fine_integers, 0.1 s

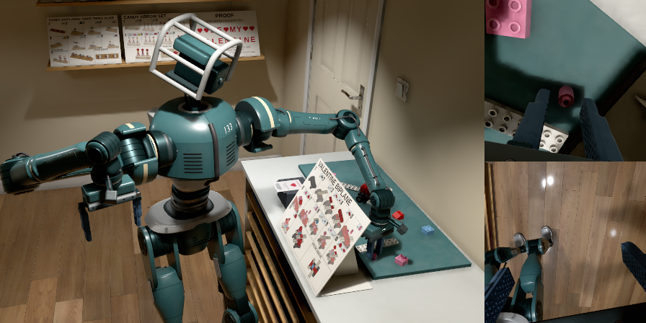R 331 -380 417, 0 0 -100, -2 -100 0, 110. L 388 479 44, 0 0 -100, 4 -100 0, 32. Base. Camera 1366 -686 1136, -75 48 -46, 53 85 1
33063,-38033,41666,-31401,272,-24,11000,38834,47865,4368,31410,564,57,3240,0,0,0

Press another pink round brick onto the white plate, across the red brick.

33051,-38036,41671,-31402,272,-25,11000,38816,47860,3615,31416,560,72,3240,0,-5,0
